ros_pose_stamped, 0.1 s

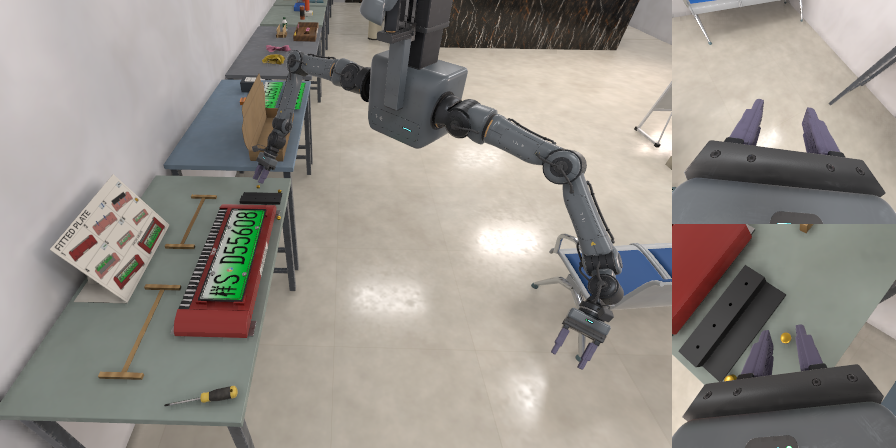R 349 -581 43, 62 -2 -79, -2 -100 0, 34. L 354 845 178, 79 7 -61, 9 -100 0, 56. Base. Camera 1172 786 1100, -53 -54 -66, -71 70 1
right_pose: {position: {x: 0.3489, y: -0.5815, z: 0.0434}, orientation: {x: 0.945, y: -0.009, z: 0.327, w: 0.005}}
right_gripper: {position: 0.0338}
left_pose: {position: {x: 0.3542, y: 0.8449, z: 0.1778}, orientation: {x: -0.897, y: -0.042, z: -0.439, w: 0.020}}
left_gripper: {position: 0.0558}
base: {forward: 0.0000, left: 0.0000, turn_left: 0.000}

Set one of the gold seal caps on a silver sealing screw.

right_pose: {position: {x: 0.3512, y: -0.5812, z: 0.0415}, orientation: {x: 0.946, y: -0.009, z: 0.323, w: 0.004}}
right_gripper: {position: 0.0298}
base: {forward: 0.0000, left: 0.0000, turn_left: -0.001}
